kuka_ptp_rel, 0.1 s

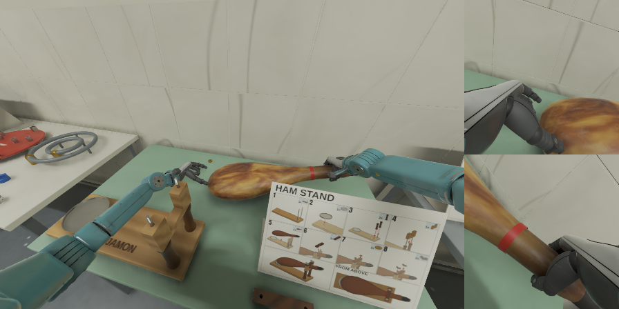R joints 96 25 -123 51 -102 25 -146, 726 -268 129, 14 -10 -98, 98 18 12, 19, tips 14 30 122, 22 69 124, 4 60 123. L joints 30 36 -21 76 74 -28 30, 630 266 102, 34 -77 -53, -92 -39 -3, 59, tips 16 4 125, 15 -97 126, 6 -44 74. Torso joints 304. Base. Head 14 37. Camera 156 19 613, 77 19 -61, 24 -97 0

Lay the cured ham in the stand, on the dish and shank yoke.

R: PTP_REL {A1 -0.04, A2 -0.03, A3 0.03, A4 -0.09, A5 0.09, A6 0.00, A7 -0.11}
R: GRIP(4.3)
L: PTP_REL {A1 0.92, A2 -0.97, A3 0.41, A4 -4.14, A5 7.00, A6 -1.44, A7 -9.18}
L: GRIP(59.1)
